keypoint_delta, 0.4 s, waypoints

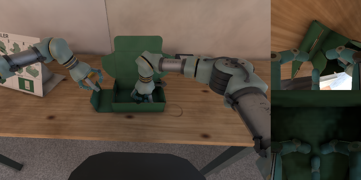R 46 525 452, 0 100 1, -50 1 -87, 21, tips 0 -20 127, 16 8 127, -16 9 127. L -186 439 463, 50 87 1, 42 -25 87, 42, tips 0 31 133, 21 -12 130, -27 -16 133. Base. Head 2 45. Camera 522, 0 70 71, 100 0 0

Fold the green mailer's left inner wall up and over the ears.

R501513499506500508494499486t500495505i506504505m494504505 L478504497504498505498502493t500500500i510495505m500500500 B500500500 E500500
